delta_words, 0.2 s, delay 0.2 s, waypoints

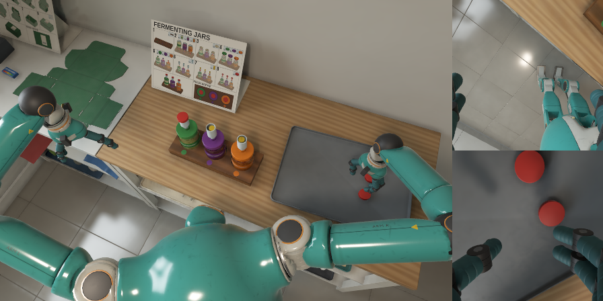R 402 993 381, 1 100 -3, 59 -3 -80, 53, tips 0 -36 146, 12 34 147, -12 34 147. L -453 747 398, 0 100 0, 98 0 19, 126, tips 0 75 145, 12 -74 147, -12 -74 147. Base. Camera 1088, -6 89 46, 100 7 0

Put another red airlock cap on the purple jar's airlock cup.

R right 29 down 10 near 21 cw 1 open 1t500500500i500500500m500500500 L right 0 tipaway 0 B500500500
